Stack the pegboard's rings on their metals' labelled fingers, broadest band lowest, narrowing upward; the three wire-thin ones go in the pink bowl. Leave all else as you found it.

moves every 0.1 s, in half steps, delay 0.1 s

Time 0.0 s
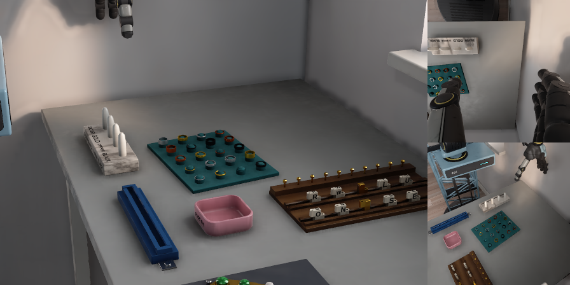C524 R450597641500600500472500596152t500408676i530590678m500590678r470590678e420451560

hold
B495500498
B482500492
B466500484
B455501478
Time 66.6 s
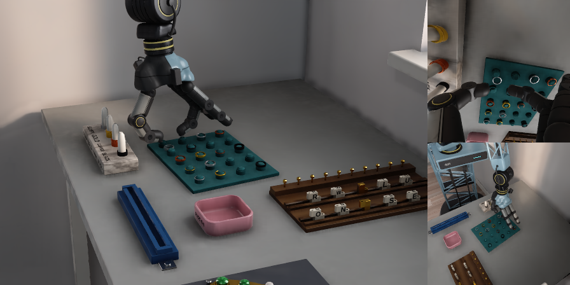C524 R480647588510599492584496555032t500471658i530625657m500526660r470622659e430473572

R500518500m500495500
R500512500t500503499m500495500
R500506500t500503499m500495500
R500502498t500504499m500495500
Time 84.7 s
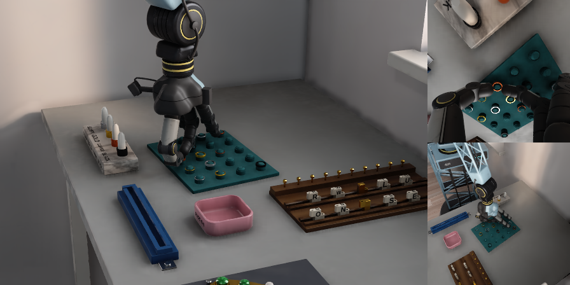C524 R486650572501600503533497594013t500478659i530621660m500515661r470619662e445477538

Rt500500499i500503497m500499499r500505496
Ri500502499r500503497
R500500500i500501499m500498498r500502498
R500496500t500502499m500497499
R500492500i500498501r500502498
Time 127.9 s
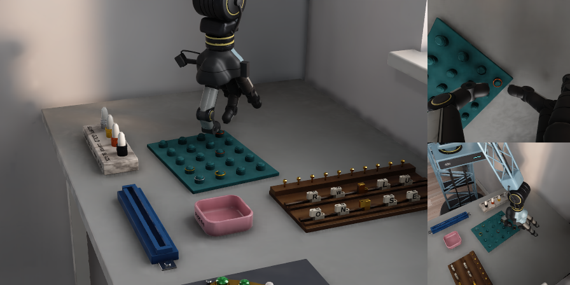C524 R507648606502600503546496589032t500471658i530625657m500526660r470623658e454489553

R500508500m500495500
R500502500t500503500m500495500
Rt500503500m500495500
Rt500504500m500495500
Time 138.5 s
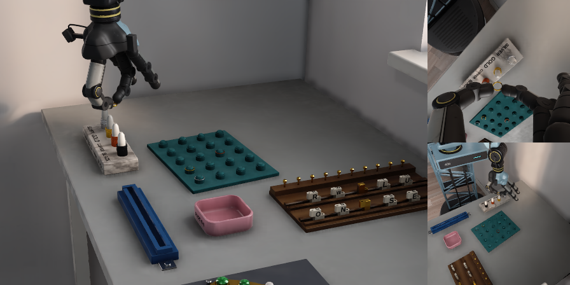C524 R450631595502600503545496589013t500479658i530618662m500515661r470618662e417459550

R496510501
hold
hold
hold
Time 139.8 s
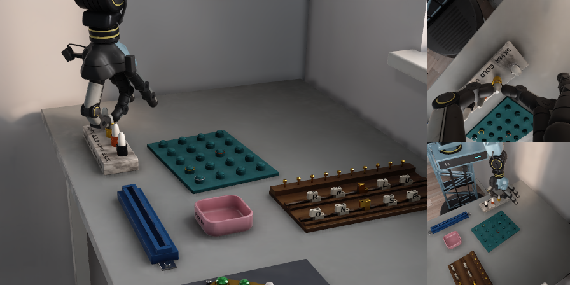C524 R449642596501600503545497589013t500479658i530618662m500515661r470618662e424464557

R500506500
hold
hold
Rt500501500i500500501m500498499
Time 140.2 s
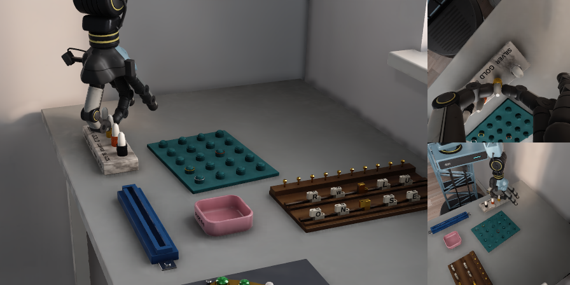C524 R449643596502600503545497589013t500479658i530618662m500515661r470618662e425466559

R500494500m500499500
R502470500t500499500i500499500m500501500
R505450495i500499500
R521454482t500498500m500502500
R540472467500498500500t500497500i500503497m500506500r500502498
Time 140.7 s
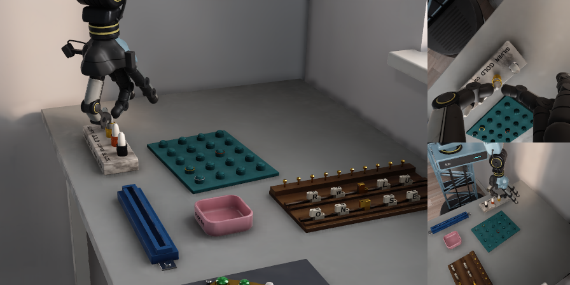C524 R449637595502600503545497589014t500478658i530617663m500515661r470618663e421462554

R563494450500494500500t500494500i500505497m500508500r500504496
R577506437500494500500t500491500m500511500r500505496
R582514432500492500500i500504497m500509500r500505496
R584516432500492500500t500495500
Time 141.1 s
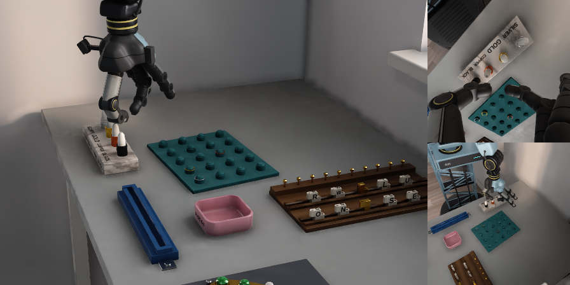C524 R462635585502600503542496591026t500473658i530623659m500523661r470621660e425462543

R582514432500492500500t500499500i500501499
R582514432500492498500
R579516435500492498500r500501499
R572520441i500504496e539532451
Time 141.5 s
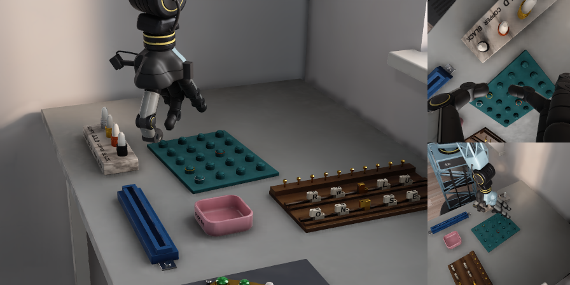C524 R480638570501600504536496593036t500469658i530622660m500528661r470624658e435468531

R551530459500498498500i500503497e537532472
R525536481498498498500r500502498
R507526494i500504496
R502510500i500504496
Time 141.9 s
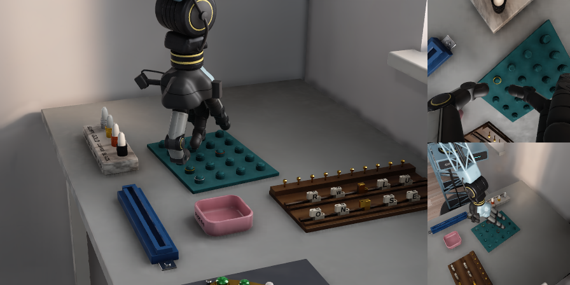C524 R491644561501600503534497594036t500469658i530622659m500529661r470623659e443475524

hold
hold
hold
hold
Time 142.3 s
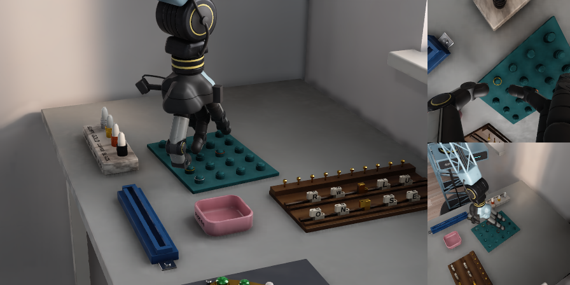C524 R491646561502600503534497594036t500469658i530622659m500529661r470623659e444476525

hold
R500514502t500504500i500503498m500496500r500502498
R500528502t500505500m500494500
R500528502
R500518500t500504500m500494500
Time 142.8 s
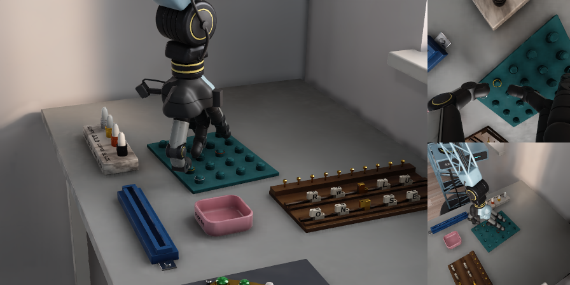C524 R491649561501600503534497594031t500472658i530623658m500526661r470622659e446477526

Rm500494500
R500502500t500503500m500494500
Rt500503500m500494500
Rt500504499m500494499
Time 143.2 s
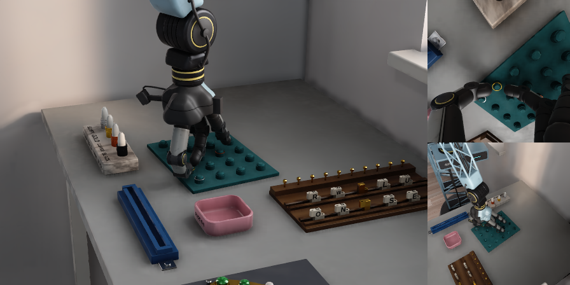C524 R491651561502600503534497594020t500475658i530625657m500519661r470622659e448479527

Rt500504499m500494499
Rt500504500m500494500
Rt500504500m500495500
Rt500500499m500499499
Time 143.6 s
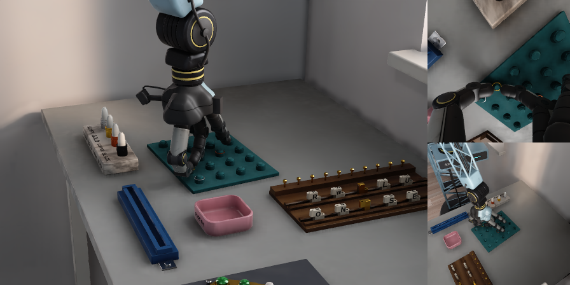C524 R491651561502600503534497594011t500479658i530625657m500513660r470622659e448479527

Ri500497502r500501499
Ri500496504m500499498r500500499
Rt500502499i500495504m500498499r500499500
R500498500t500502500i500496503
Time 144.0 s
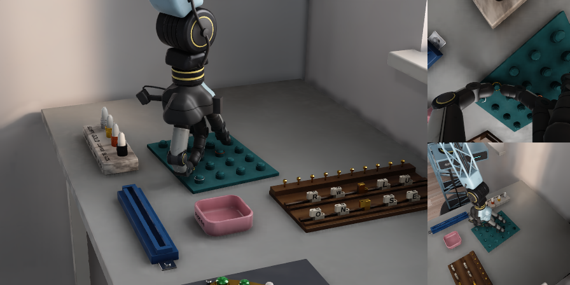C524 R491651561502600503534497594011t500478658i530623659m500513660r470621660e448479527

R500496500
Ri500499501
R500496500r500505496
R500496500m500498499
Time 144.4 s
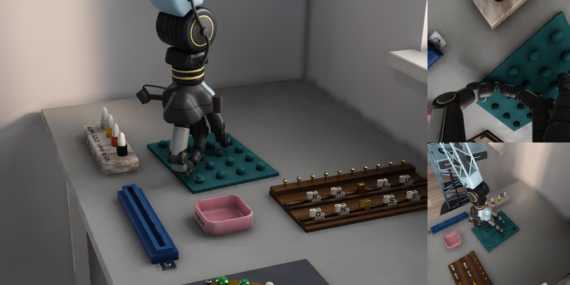C524 R491651562502600503534497594010t500479658i530619662m500512660r470616665e447479527

Ri500499501
R500494498
R501480496
R502466489
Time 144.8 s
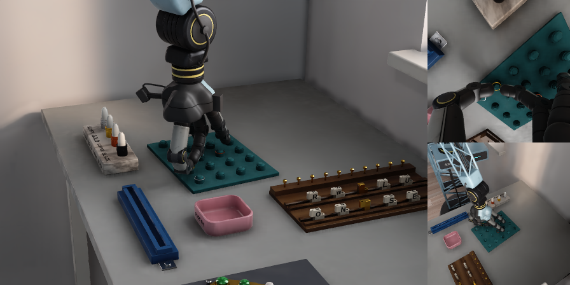C524 R491650561502600503534497594010t500479658i530618662m500512660r470620662e447478527

R510470467502498500500
R519484443500496502500
R524494428500494502500
R526496427500494500500
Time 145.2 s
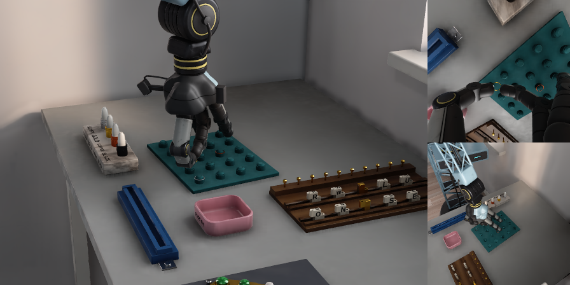C524 R493644554501600503532497595010t500479658i530618663m500512660r470620661e443475519

R525496423500494500500
R525496423500494500500
R525496423500494500500
R524496426500492500500
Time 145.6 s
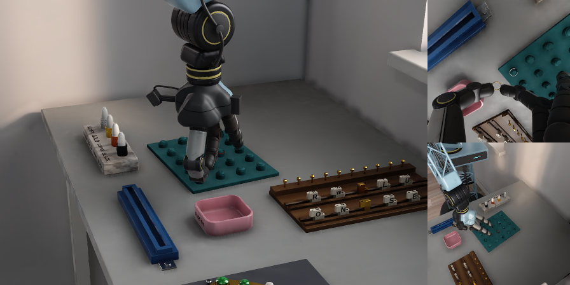C524 R499643538501600503527496596010t500479658i530618663m500512660r470620661e442477507

R526496425500494500500
R526496427498494500500
R522496438e493510455
R515498452500498498500e492508463
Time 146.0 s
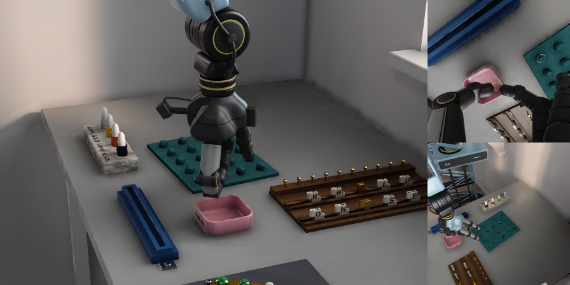C524 R505642522501600503522497597010t500479658i530618663m500512660r470620661e441479495

R509498472e494504483
hold
R500500500
hold
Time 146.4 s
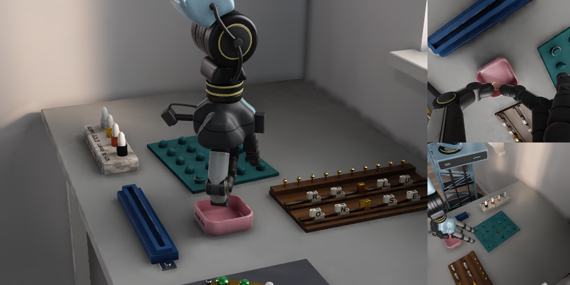C524 R507642515501600504521496598010t500479658i530618663m500512660r470620661e440480490

hold
hold
hold
hold
R501512504
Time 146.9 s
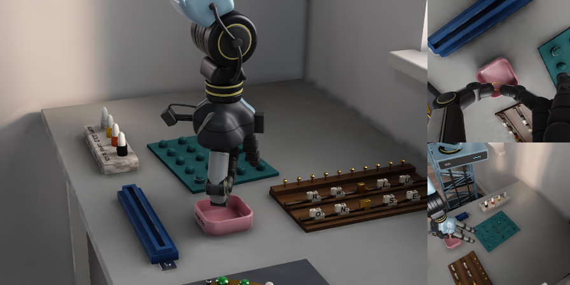C524 R507642515501600503521496598010t500479658i530618663m500512660r470620661e440480490

R501526506
R501530506
R500524502
R500514498
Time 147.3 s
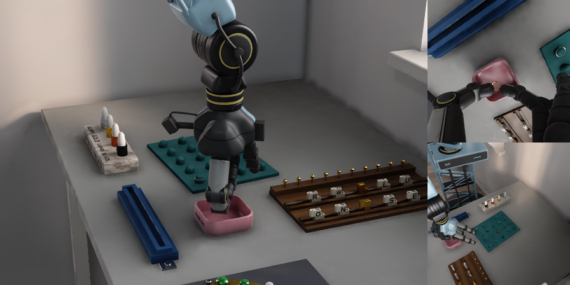C524 R507646516501600503521496598010t500479658i530618663m500512660r470620661e443483491

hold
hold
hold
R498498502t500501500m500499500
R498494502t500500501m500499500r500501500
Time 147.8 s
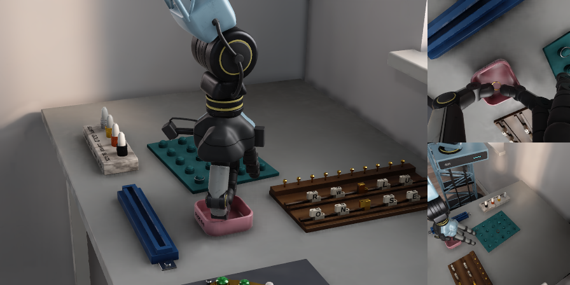C524 R507648516501600503521496598010t500479658i530618663m500512660r470620661e444484491

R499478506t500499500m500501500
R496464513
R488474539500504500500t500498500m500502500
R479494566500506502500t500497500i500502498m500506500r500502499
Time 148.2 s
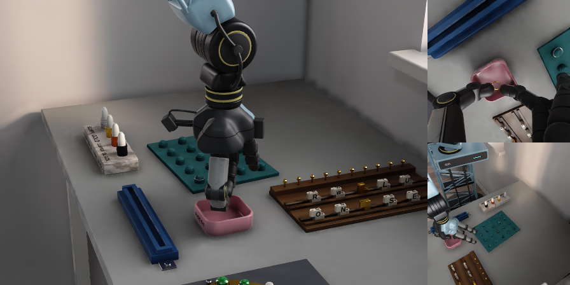C524 R506644517502600503521496598011t500479658i530618663m500513660r470620661e441481492

R476508582500508502500t500494500i500504496m500509500r500503498
R474508585500510500500t500492499i500505496m500512500r500503497
R475506587500510500500t500491500i500505496m500511500
R474506585500510500500t500494500m500508500r500502498
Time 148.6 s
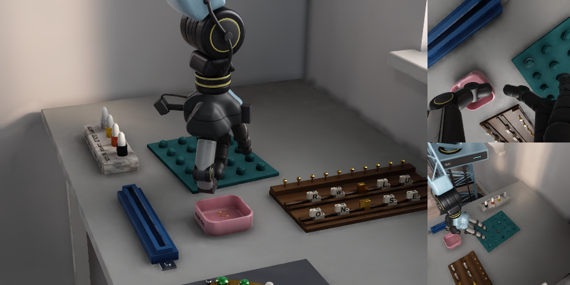C524 R502644534501600503527496596023t500474658i530621660m500521660r470622659e443478503

R478506574500508500500t500497500
R481506559500506500500t500500499i500501499r500501499
R490504533t500501500
R496500511
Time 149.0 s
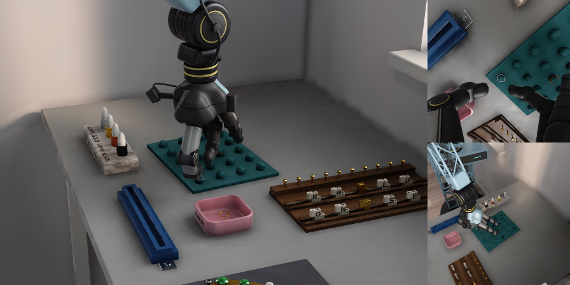C524 R497645550502600503533497594036t500469658i530624658m500528660r470624657e445477516

hold
hold
hold
hold
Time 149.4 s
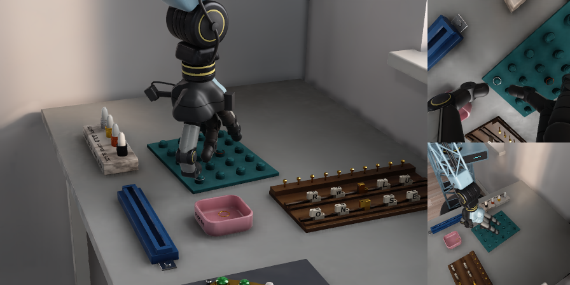C524 R496646551501600503534497594035t500470658i530624657m500528660r470624657e445477517

hold
R500516500t500504500m500496500
R498530500t500505500m500495500
R500528500m500495500
R500518500t500504500m500495500
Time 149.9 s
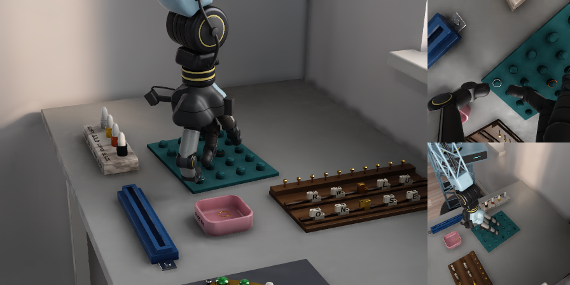C524 R496649551501600503534497594031t500472658i530624657m500526660r470624657e447479518

Rm500495500
Rt500503500m500495500
Rt500503500m500495500
Rt500504500m500495500
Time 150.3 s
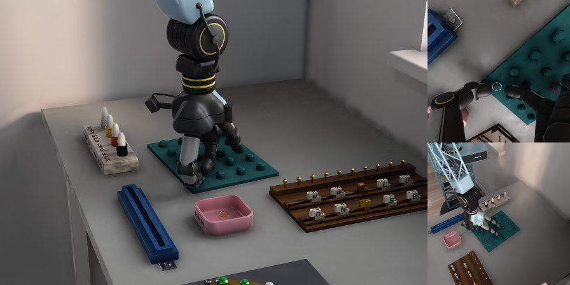C524 R496651551501600503534497594021t500475658i530624657m500520660r470624657e448480519

Rt500504500m500495500
Rt500504500m500495500
Rt500501499m500495500
Rt500499499m500495500
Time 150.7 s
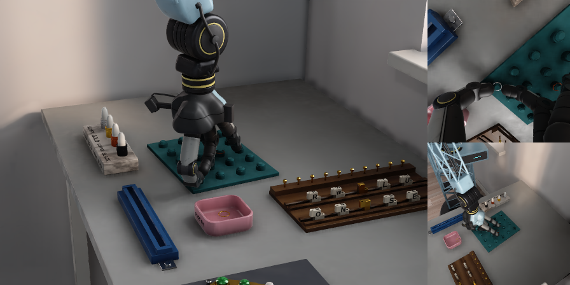C524 R496651551501600503534497594013t500479659i530624657m500515660r470624657e448480519

Rt500501499m500499499
Ri500498502m500499499r500498502
Ri500496504r500496504
R500498500t500503499i500495504m500498499r500495504
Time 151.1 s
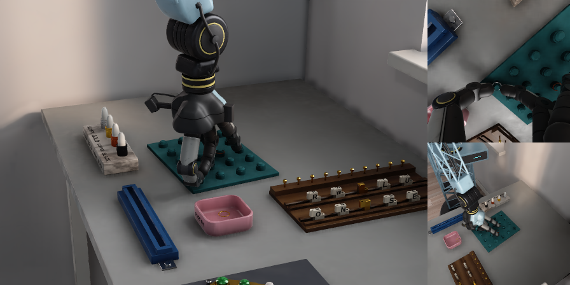C524 R496651551501600503534497594011t500479658i530624658m500513660r470624658e448480519

Ri500497503r500495504
R500496500r500498501
Rt500502499i500498501r500499501
R500496500i500499500
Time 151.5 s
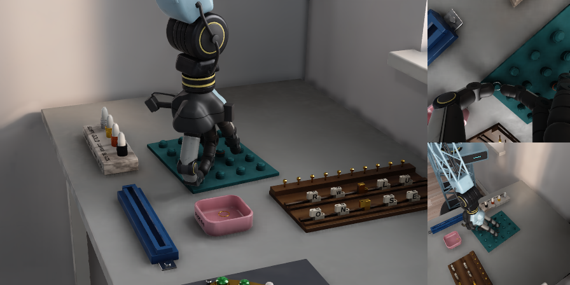C524 R496651551501600503534497594010t500480658i530620661m500513660r470619662e448480519

R500496500
R500492500i500500501
R501478494
R503464483500498500500
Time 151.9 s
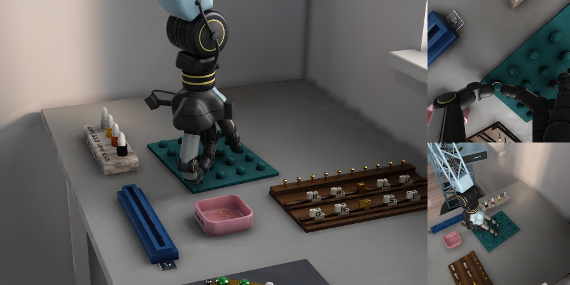C524 R496649551501600503534497594010t500480658i530619661m500513660r470618662e447479519

R512470457500496500500
R521484433500494500500i500501499
R527492419500492502500
R526494415500490502500e493512424
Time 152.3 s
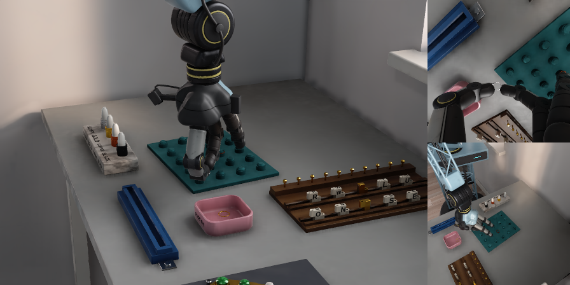C524 R499644540502600503530497595010t500480658i530618662m500513660r470618662e443477511

R525494413500490500500i500499500
R526496415500490500500
R522496428500492500500
R517496443500494500500
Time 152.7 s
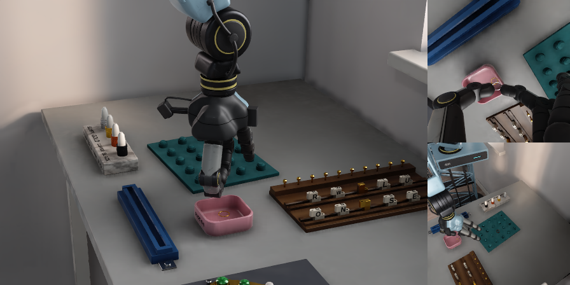C524 R505642522501600503523497597010t500480658i530617662m500513660r470618662e441479496

R510496467
hold
hold
hold
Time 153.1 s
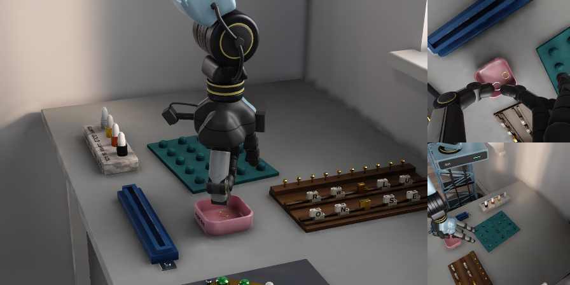C524 R507642516501600504521496598010t500480658i530618662m500513660r470618662e440480490

hold
R500500500
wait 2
R500514498
R500526498
R500530500
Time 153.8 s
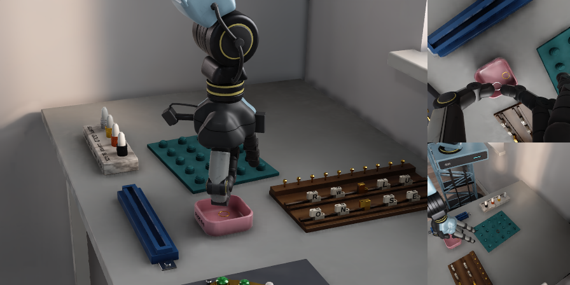C524 R507643516501600503521497598010t500480658i530618662m500513660r470618662e441481490

R500524500
R498514500
hold
R500500500
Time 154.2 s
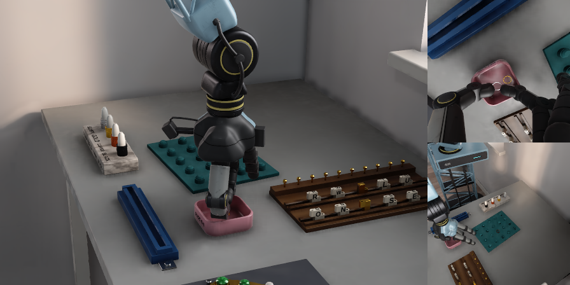C524 R507648516500600503521497598010t500480658i530618662m500513660r470618662e444484490

hold
hold
R500498500t500501500m500499500
R500492502t500499500m500501500
R499478506
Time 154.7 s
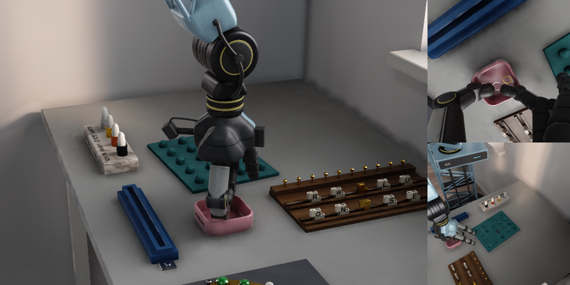C524 R507648516501600503521497598010t500480658i530618662m500513661r470618662e444484490

R499464515t500498500m500502500
R498474541t500497500i500502499m500504500r500501499
R499492567t500495500i500504497m500508500r500504497
R501504586t500492500i500505496m500510500r500505496
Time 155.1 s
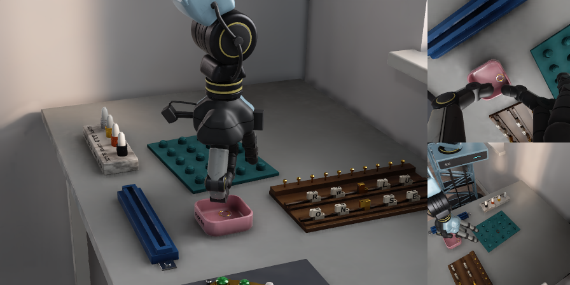C524 R506643522501600504521496598014t500478658i530619661m500516660r470619662e441480493

R500504590t500490500i500504497m500512500r500505496
R499504588t500493500i500503497
R499504588t500496500i500502498
R500504590t500499500i500501499r500501499
